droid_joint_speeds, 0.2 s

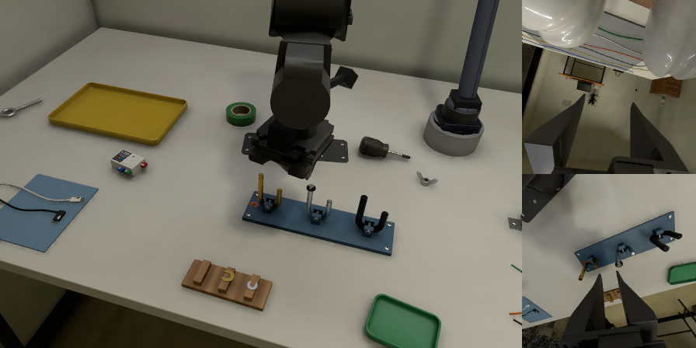R joints -1 -16 121 69 92 21, 242 -293 103, 9 -4 -100, 38 93 0, 25. L joints -9 -39 151 7 73 -5, 353 303 119, 87 -14 -47, 13 99 -6, 75. Camera 710 -309 503, -75 -6 -66, -10 99 2

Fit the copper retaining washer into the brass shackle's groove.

[-0.70, 0.04, -0.11, 0.18, -0.05, 0.42, 0.67, 0.00, 0.00, 0.00, 0.00, 0.00, 0.00, 0.00]
